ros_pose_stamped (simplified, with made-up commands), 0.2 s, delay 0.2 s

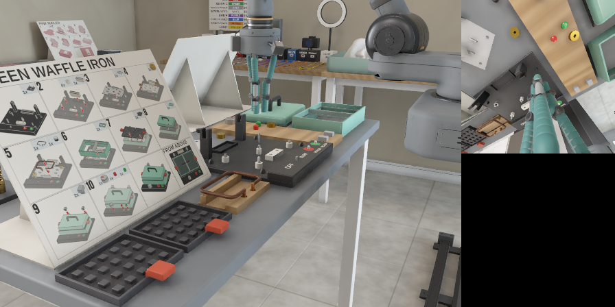R 547 -48 103, 0 0 -100, 13 -99 0, 14. Base. Camera 43 1014 355, 46 -83 -31, -88 -48 0
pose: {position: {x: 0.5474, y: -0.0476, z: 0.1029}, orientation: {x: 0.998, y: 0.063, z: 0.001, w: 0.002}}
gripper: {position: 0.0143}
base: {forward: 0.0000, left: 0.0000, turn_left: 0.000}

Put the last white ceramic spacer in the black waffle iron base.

pose: {position: {x: 0.5326, y: -0.0236, z: 0.0747}, orientation: {x: 0.996, y: 0.087, z: -0.002, w: -0.001}}
gripper: {position: 0.0084}
base: {forward: 0.0000, left: -0.0002, turn_left: 0.000}
